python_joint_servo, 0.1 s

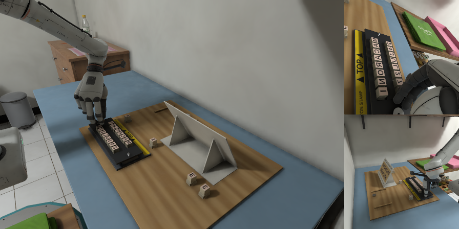R joints -13 19 108 -54 100 117, 489 -8 58, -1 0 -100, -60 -80 0, 34, tips 21 39 177, 34 94 178, 9 94 178, -14 57 89, -30 55 79. Torso joints 424. Base. Camera 296 -808 511, 50 71 -49, 82 -58 0
arm.servo_j([-0.219, 0.336, 1.882, -0.939, 1.753, 2.050])
arm.gripper.move(0.034)
arm.move_thumb(0.021, 0.039, 0.177)
arm.move_index(0.034, 0.094, 0.178)
arm.move_middle(0.009, 0.094, 0.178)
arm.move_ring(-0.014, 0.057, 0.089)
arm.move_little(-0.030, 0.055, 0.079)
torso.move(0.424)
base.move(0.000, 0.000, 0.000)

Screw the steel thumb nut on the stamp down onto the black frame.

arm.servo_j([-0.290, 0.197, 2.074, -1.042, 1.486, 1.904])
arm.gripper.move(0.033)
arm.move_index(0.034, 0.093, 0.178)
arm.move_ring(-0.015, 0.057, 0.094)
arm.move_little(-0.029, 0.054, 0.083)
